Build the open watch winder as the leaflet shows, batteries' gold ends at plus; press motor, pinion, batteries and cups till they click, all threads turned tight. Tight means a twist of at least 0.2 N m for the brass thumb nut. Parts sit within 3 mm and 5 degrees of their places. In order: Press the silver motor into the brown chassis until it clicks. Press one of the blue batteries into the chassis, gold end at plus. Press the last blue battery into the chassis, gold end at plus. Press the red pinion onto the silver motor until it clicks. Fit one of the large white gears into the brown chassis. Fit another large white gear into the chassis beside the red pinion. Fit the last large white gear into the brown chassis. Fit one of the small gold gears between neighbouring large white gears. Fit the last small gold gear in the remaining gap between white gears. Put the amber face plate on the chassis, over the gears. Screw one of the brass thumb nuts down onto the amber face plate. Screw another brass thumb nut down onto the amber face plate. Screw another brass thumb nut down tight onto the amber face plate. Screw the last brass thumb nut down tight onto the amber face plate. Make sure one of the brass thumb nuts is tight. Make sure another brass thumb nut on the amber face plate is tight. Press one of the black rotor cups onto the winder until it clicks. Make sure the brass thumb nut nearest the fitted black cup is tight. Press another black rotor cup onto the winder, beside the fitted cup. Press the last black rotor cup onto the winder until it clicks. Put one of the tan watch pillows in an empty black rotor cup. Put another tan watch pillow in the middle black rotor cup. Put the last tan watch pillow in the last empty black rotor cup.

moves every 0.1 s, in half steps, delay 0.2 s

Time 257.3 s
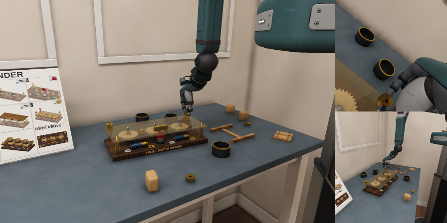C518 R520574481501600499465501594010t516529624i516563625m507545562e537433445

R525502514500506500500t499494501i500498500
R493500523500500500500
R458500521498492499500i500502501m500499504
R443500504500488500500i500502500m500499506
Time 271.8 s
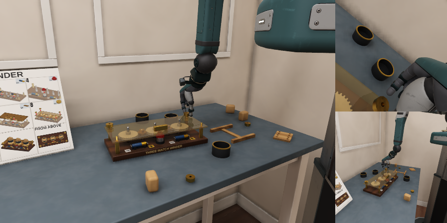C518 R517575483502600498463502593022t509518625i515568625m506544574e535435444

R539500480500506500500t502503500
R560500495500512500500t500501500
R550500513500512500500t499499500
R531502524500508500500
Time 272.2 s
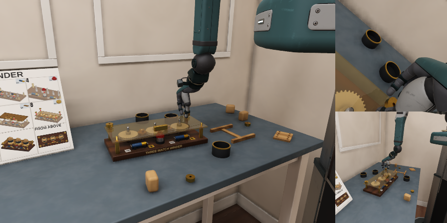C518 R519574479502600499464501593015t516527624i515571626m506544574e537434445

R492500527500500500500
R461500520500494500500
R445500503500488500500
R447498489500488500500
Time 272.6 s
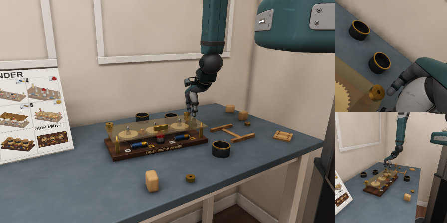C518 R522575484501600499467502594015t515526624i515568625m506544574e538435445

R471498479t505507500
R503500474t504509499
R539500480500506500500t501503500
R558500494500512500500
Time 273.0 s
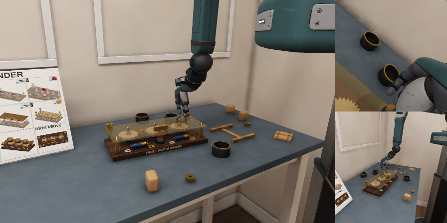C518 R515575481502600499461502592016t515525625i515568625m506544574e534434444

R550500513500512500500
R531502524500508500500
R494500527500500500500t500499500
R461500520500494500500
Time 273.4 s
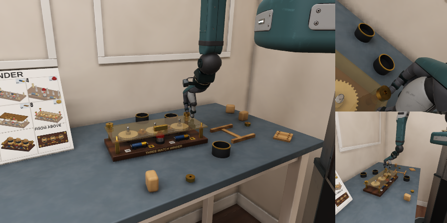C518 R524575481502600499468502595015t516526625i515569626m506544574e540434446

R444500504500488500500
R445500488500488500500
R471498477t505508499
R504498472t504509499
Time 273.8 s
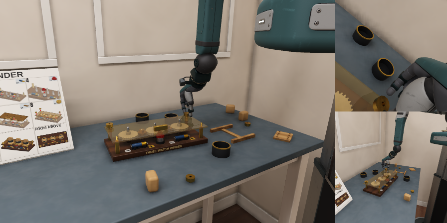C518 R517575483502600498463502593022t511518625i515568625m506544574e535435444

R539500480500506500500t501503500
R559500497500512500500
R550500515500512500500t499499500
R531502524500510500500
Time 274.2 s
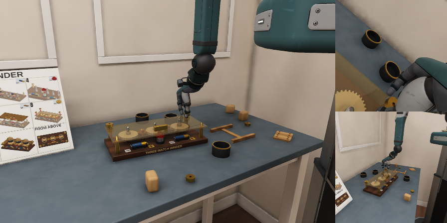C518 R518575479502600499463502593014t516527624i515568626m506544574e535434444

R492500527500500500500
R461500520500492500500i500499500
R445500503500488500500
R448500487500488500500
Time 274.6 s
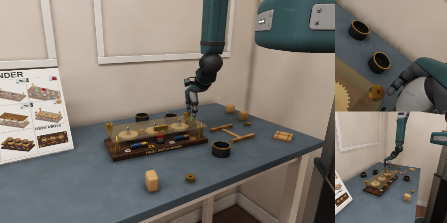C518 R522575484501600499467502594015t515526624i515568625m506544574e538435445

R471498477t507507500
R503500474t505509499
R539500482500508500500t502503500
R556500496500512500500t500501500
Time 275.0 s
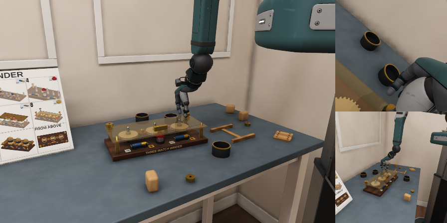C518 R515575481502600499461502592016t515525625i515568626m506544574e534434444

R527500508500506500500t499499500
R494502513500500500500
R485500510500498500500i500496499
hold
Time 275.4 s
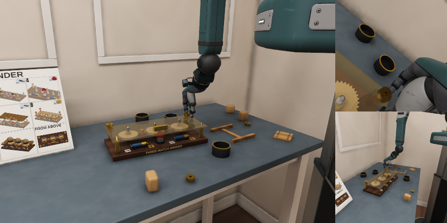C518 R521575481501600499465502594015t516526624i515570626m506544574e537434445

Ri500499500
Ri500501500
R498500499501498498500t500498500i500503500
R496500499506488493500
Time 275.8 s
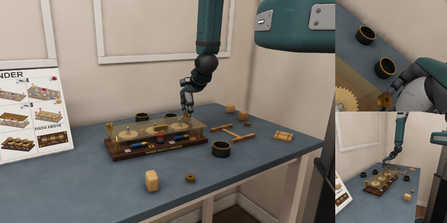C518 R520575481501600499465502594014t515526624i515567625m506544574e537434445

R497500497512480489500
R499500496512476487500
R497500497515474486500
R497500497515474486500
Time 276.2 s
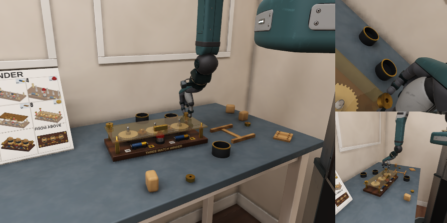C518 R520575481507600505455499589017t515524624i515570625m506544574e536435445

R497502495515476486500
R497502497515476486500
R497502497515476486500
R497502497515476484500t499499500
